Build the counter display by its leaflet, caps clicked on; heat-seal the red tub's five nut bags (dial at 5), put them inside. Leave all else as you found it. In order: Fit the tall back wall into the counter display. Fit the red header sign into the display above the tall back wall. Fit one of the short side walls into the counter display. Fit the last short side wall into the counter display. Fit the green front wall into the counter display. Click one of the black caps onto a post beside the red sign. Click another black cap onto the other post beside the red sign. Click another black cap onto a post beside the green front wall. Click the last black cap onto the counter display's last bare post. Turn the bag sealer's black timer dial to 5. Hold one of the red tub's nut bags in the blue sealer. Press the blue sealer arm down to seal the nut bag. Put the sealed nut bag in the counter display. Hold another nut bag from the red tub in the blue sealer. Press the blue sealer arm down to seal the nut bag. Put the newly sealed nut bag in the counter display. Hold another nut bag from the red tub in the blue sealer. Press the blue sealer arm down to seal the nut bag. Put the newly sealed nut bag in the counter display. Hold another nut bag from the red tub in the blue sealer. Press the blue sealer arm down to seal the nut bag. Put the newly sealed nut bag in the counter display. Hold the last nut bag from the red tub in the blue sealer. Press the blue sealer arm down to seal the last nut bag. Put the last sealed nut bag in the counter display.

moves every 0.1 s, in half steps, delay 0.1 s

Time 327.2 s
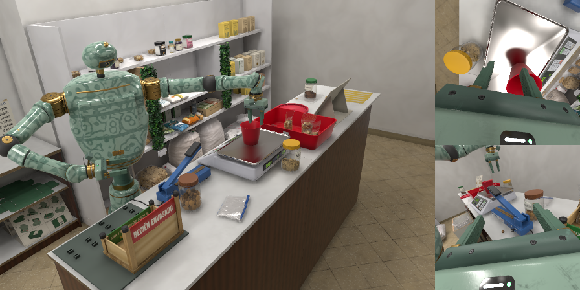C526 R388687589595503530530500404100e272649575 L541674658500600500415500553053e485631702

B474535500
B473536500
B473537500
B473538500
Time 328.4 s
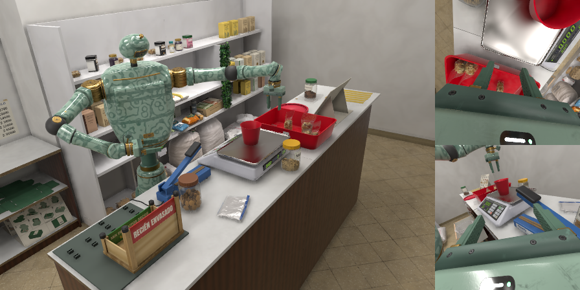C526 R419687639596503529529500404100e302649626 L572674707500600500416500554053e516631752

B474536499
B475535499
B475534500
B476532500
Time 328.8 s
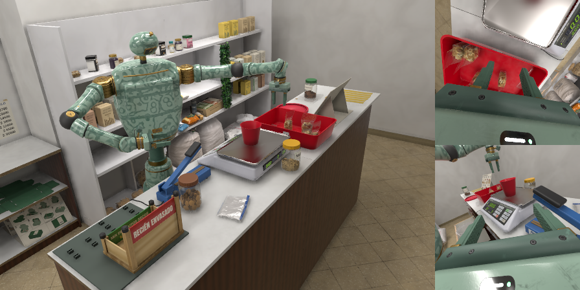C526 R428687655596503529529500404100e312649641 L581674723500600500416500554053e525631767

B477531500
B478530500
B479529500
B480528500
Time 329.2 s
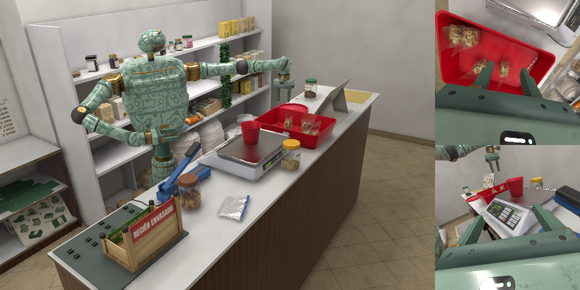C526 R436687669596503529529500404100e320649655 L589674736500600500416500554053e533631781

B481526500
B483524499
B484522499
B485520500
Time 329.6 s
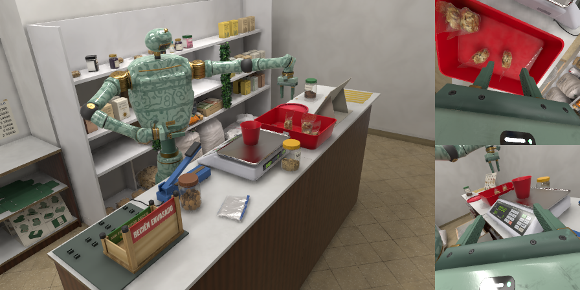C526 R444687680596503529529500404100e327649666 L597674748500600500416500554053e540631791

B487518500
B488516500
B490514500
B491512500
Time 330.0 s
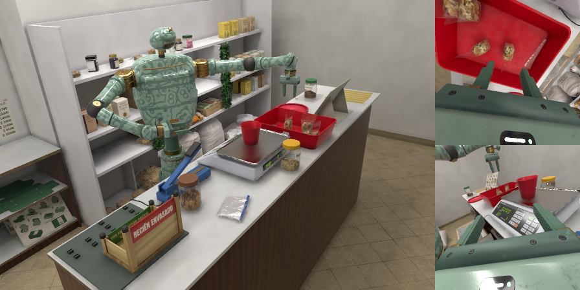C526 R448687687596503529529500404100e331649673 L601674754500600499416500554053e545631799

B493510500
B494508500
B496506500
hold
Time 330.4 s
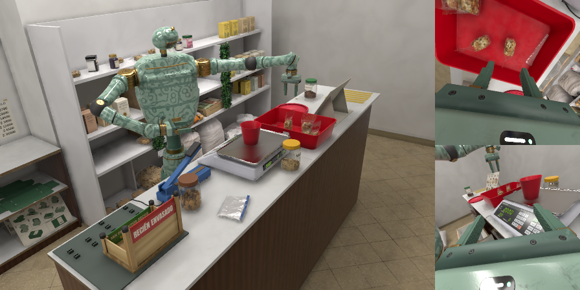C526 R450687691596503529529500404100e334649677 L603674758500600500416500554053e547631802

hold
hold
hold
hold
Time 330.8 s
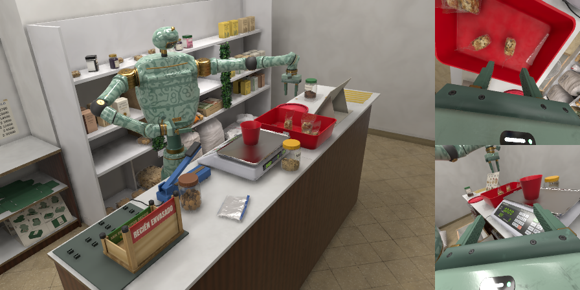C526 R450687690596503529529500404100e334649677 L603674758500600500416500554053e547631802

L498526504
L496556506500500500503
L494582508
L493592510
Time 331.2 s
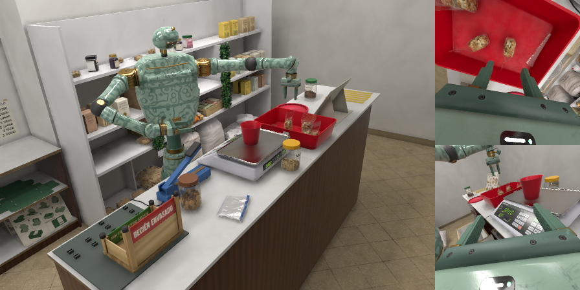C526 R450687690596503529529500404100e334649677 L602684759500600500416500554056e547633805

L493592510500498500500
L494584508
L496574502
L498568500
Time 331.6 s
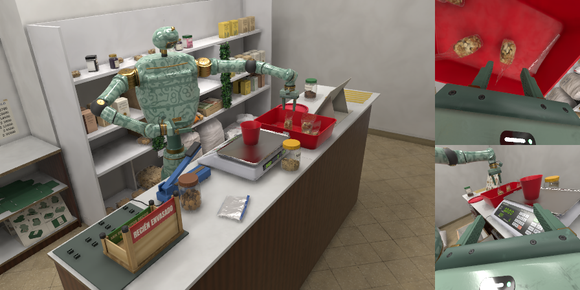C526 R450687690596503529529500404100e334649677 L602702760500600500415500553056e547637806

L500558500
L500546502
L500526500
hold
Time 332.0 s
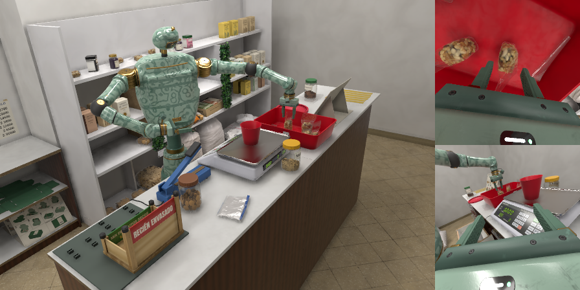C526 R450687690596503529529500404100e334649677 L602712760500600500415500553056e547640804

hold
L498498500500500500460
L498500500500500500460
L500500500500500500460
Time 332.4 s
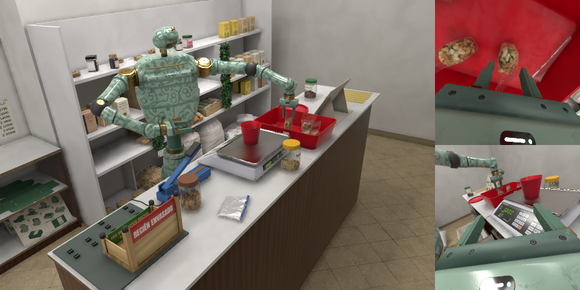C526 R450687690596503529529500404100e334649677 L601713760500600500415500553021e547640804

L500498502500500500480
hold
hold
hold
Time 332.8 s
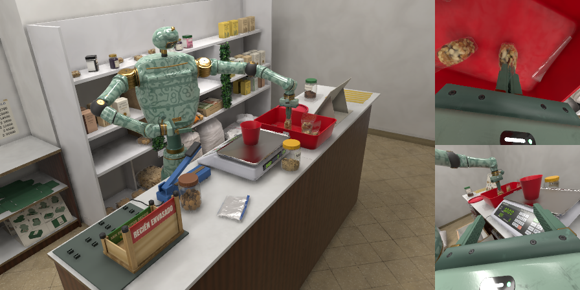C526 R450687690596503529529500404100e334649677 L602712760500600500415500553002e547640804

hold
hold
hold
L500482500
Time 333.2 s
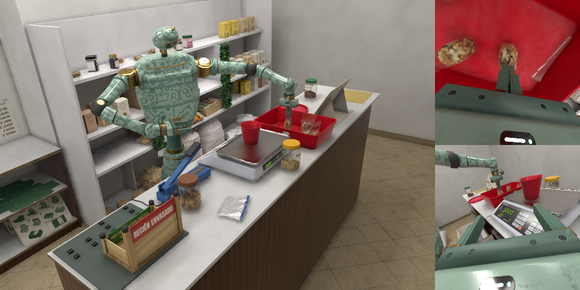C526 R450687690596503529529500404100e334649677 L602712760500600500415500553002e547640804

L500460500
L500432500
L498412502
L498396502
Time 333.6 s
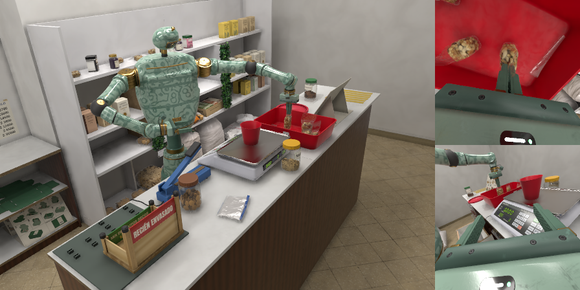C526 R450687690596503529529500404100e334649677 L602700760500600500415500553002e547636807

L498390500
L492388496500498500500
L482390493500496500500
L473390490500494500500
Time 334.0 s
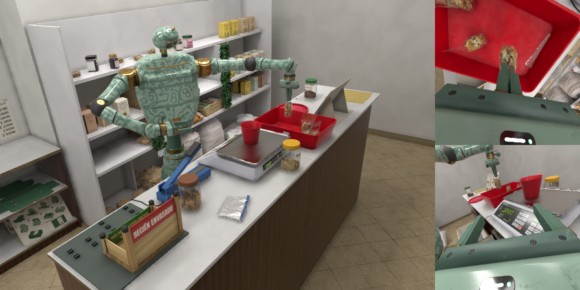C526 R450687690596503529529500404100e334649677 L600677759500600500415501552002e547632808

L465392486500492500500
L455400479502492500500
L441410473502490502500
L424430466500486502500
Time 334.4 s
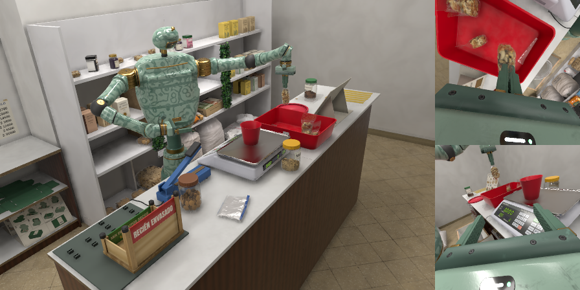C526 R450687690596503529529500404100e334649677 L589654754501600500411501545002e547628806

Re500500500 L410452459500484502500e498478502
L400474456500482502500e498482504
L396488454500482502500
L395498452500482502500
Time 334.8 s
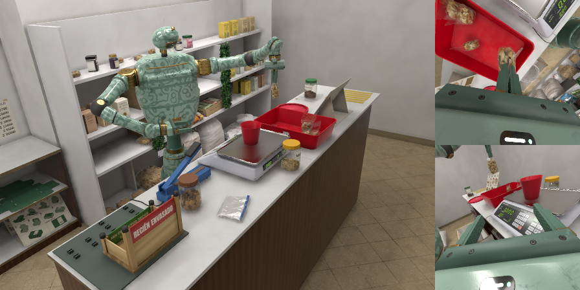C526 R450687691596503529529500404100e334649677 L571649746501600500406501535002e546625807

L395500452500482504500
L395500452500482504500
L394500454500482502500
L394500454500482502500
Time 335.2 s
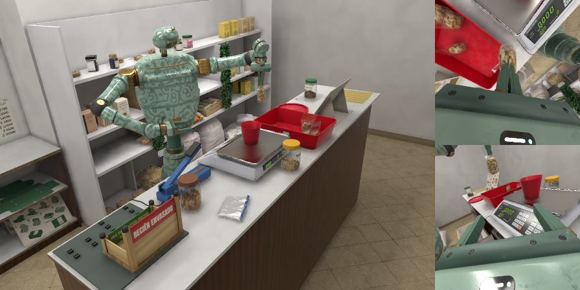C526 R450687690596503529529500404100e334649677 L550649736501600500403501523002e547623802

L394500454500482502500
L393500452500482502500
L393500452500482502500
L393500452500482502500
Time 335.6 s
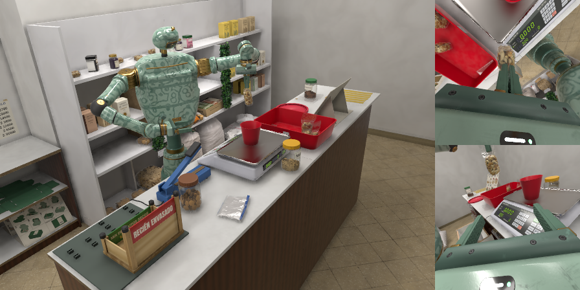C526 R450687690596503529529500404100e334649677 L528649726501600500401501511002e547618791

L394500454500482502500
L394502454500482502500
L394500454500482504500
L392500454500484504500
